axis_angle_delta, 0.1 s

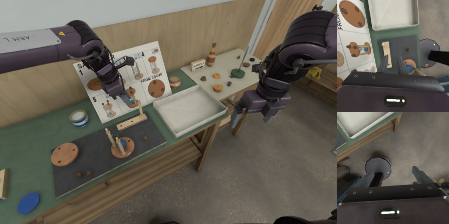R 398 -323 234, 0 0 -100, 0 -100 0, 110. L 604 80 192, 4 -29 -96, -99 -17 1, 26. Base. Camera 134 -13 635, 65 -10 -75, -15 -99 0

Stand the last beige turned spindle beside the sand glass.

right position: 0.0 0.0 0.0; rotation: 0.95 0.32 -0.04 0.1
left position: 3.0 -2.5 -0.3; rotation: -0.58 -0.18 -0.80 3.5
base: 0.0 0.0 0.0
